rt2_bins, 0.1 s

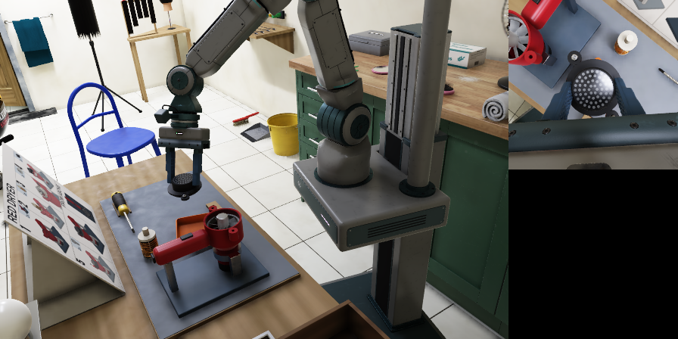R 504 82 180, 22 34 -92, 84 -54 0, 55. Base. Camera 514 949 647, -18 -86 -48, -96 25 -9

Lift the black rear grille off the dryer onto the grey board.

0 135 112 123 128 128 119 151 128 128 128
